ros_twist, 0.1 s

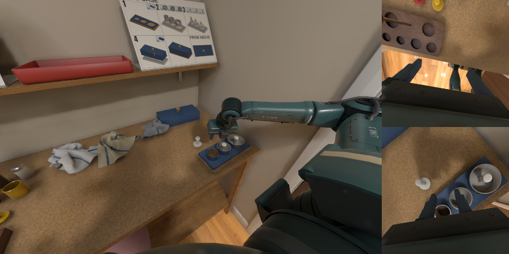R 432 -390 138, 39 -17 -91, -43 -90 -1, 43. L 388 319 258, 0 0 -100, 0 -100 0, 110. Base. Head -32 36. Camera 104 -46 522, 69 -43 -58, -52 -85 0

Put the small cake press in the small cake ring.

right_twist: {linear: {x: 0.125, y: 0.100, z: -0.005}, angular: {x: 0.00, y: 0.00, z: 0.00}}
right_gripper: {position: 0.049}
left_twist: {linear: {x: 0.000, y: 0.000, z: 0.000}, angular: {x: 0.00, y: 0.00, z: 0.00}}
left_gripper: {position: 0.110}
cmd_vel: {linear: {x: 0.000, y: 0.000}, angular: {z: 0.00}}
head: {pan: 0.00, tilt: 0.00}
